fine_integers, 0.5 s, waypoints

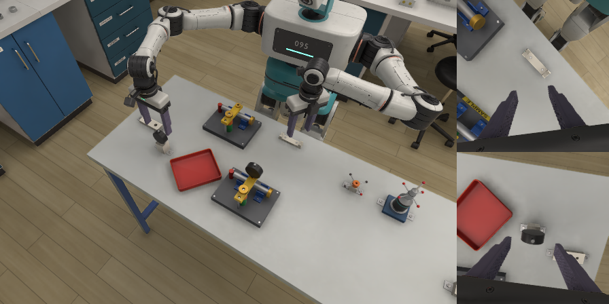R 561 -350 139, 0 0 -100, -9 -100 0, 84. L 348 100 135, 0 0 -100, -76 65 0, 60. Base. Camera 1066 189 959, -51 -26 -82, -46 89 0
56122,-35041,13885,-31369,1472,69,8393,34759,9957,13462,-13178,28512,37,5968,0,0,0

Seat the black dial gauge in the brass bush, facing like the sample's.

56566,-34950,8159,-31379,1473,26,8393,34757,9959,13455,-13182,28513,39,5968,-1,-3,-2
